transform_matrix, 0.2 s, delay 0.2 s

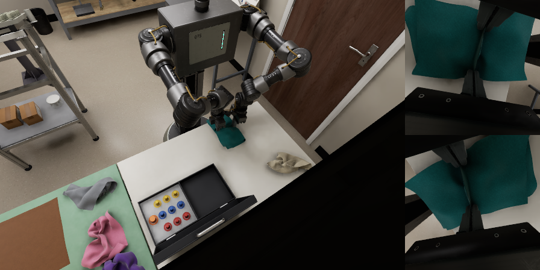R 366 -46 857, 4 9 -99, 98 -19 3, 2. L 384 53 855, 1 -11 -99, -98 19 -3, 2. Base. Camera 896 -499 1835, -46 30 -84, 49 87 5
right matrix: 0.187 0.981 0.044 0.366 0.977 -0.191 0.095 -0.046 0.102 0.025 -0.995 0.857; gripper: 0.002
left matrix: -0.187 -0.982 0.006 0.384 -0.977 0.185 -0.107 0.053 0.104 -0.026 -0.994 0.855; gripper: 0.002
base: 0.000 0.000 0.000

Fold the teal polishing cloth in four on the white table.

right matrix: 0.188 0.981 0.045 0.365 0.977 -0.192 0.094 -0.047 0.101 0.026 -0.995 0.855; gripper: 0.013
left matrix: -0.187 -0.982 0.007 0.384 -0.977 0.185 -0.106 0.053 0.102 -0.026 -0.994 0.853; gripper: 0.013
